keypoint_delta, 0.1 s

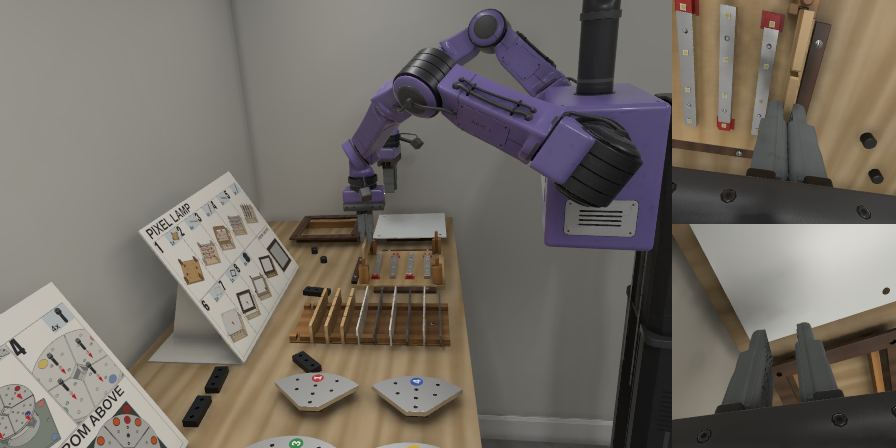R 128 401 1441, 0 100 0, -33 0 -94, 23. L 38 439 1151, 0 100 0, -98 0 17, 5. Base. Camera 531, -3 33 94, 100 8 0

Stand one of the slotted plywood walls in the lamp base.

R500500500 L500507500505500499495500501 B500500500
